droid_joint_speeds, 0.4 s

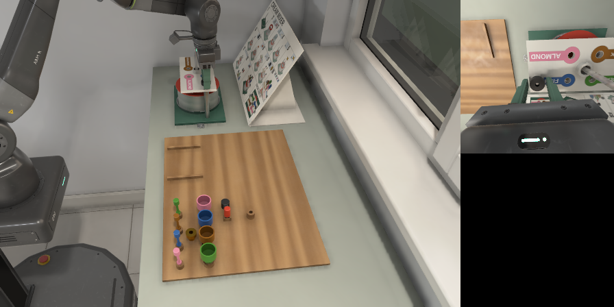R joints -35 48 61 0 70 -148, 600 293 147, 0 0 -100, -5 100 0, 37. Torso joints 458. Base. Camera 541 -761 773, 10 74 -66, 99 -12 0

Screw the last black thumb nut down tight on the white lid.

[0.00, -0.01, 0.02, -0.01, -0.02, -0.58, 1.00, 0.000, 0.000, 0.000, 0.000]
